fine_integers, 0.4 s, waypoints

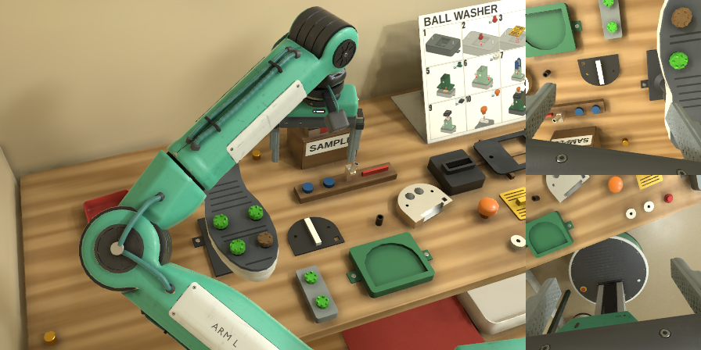R 486 -121 395, 0 0 -100, 0 -100 0, 110. L 492 267 309, 0 0 -100, 12 99 0, 110. Base. Camera -136 428 934, 68 -9 -72, -13 -99 0
48637,-12148,39461,31410,0,-44,11000,49241,26702,30949,-1963,-31336,14,11000,0,0,0

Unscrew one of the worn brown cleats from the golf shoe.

48587,-12061,39496,31412,2,-17,11000,42381,34530,27026,-8936,-30147,91,3569,-1,3,-7
